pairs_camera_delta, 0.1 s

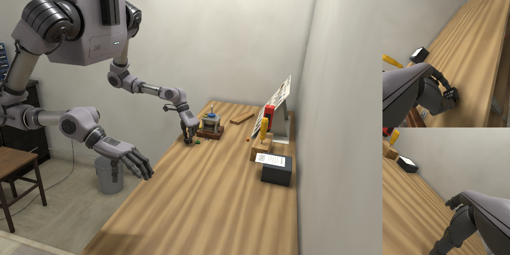R -176 144 839, 28 93 22, 94 -21 -28, 96, tips 15 -12 123, 26 105 124, 5 106 125, -16 106 122, -40 102 103. L -14 55 1404, 3 91 41, -59 -32 74, 10, tips 15 -30 124, 22 -65 125, 5 -45 63, -12 -43 56, -28 -40 51. Base. Camera 658, 3 -91 -41

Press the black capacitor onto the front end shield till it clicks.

R: position x=+0 y=+0 z=+0 | L: position x=-2 y=+5 z=-12 rotation rx=+0.7 ry=-7.6 rz=-3.8 grip=-10 thumb thumb_x=+2 thumb_y=-12 thumb_z=-3 index index_x=-1 index_y=+12 index_z=-4 middle middle_x=+0 middle_y=+1 middle_z=+1 ring ring_x=+0 ring_y=+0 ring_z=+0 little little_x=+0 little_y=+0 little_z=+0 | base forward=+0 left=+0 turn_left=+0.0
